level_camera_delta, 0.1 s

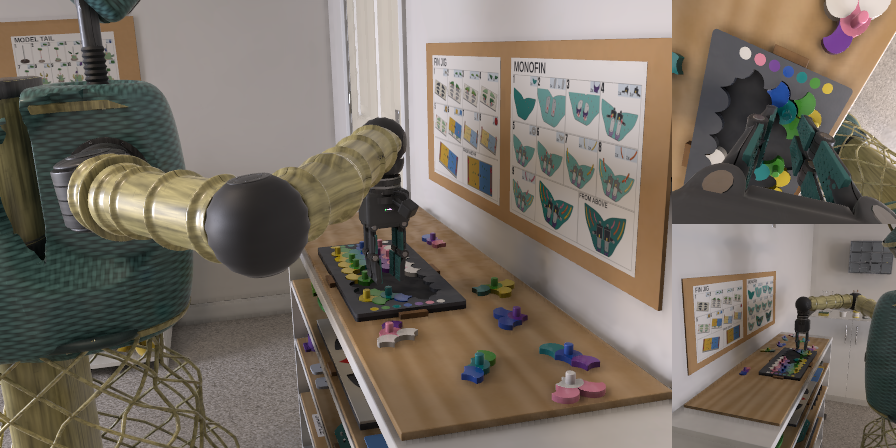R 69 405 1192, 0 100 -1, -96 -1 -27, 30. Base. Camera 479, -1 26 97, 100 5 0

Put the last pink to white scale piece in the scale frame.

R517489475500501500501 B500500500
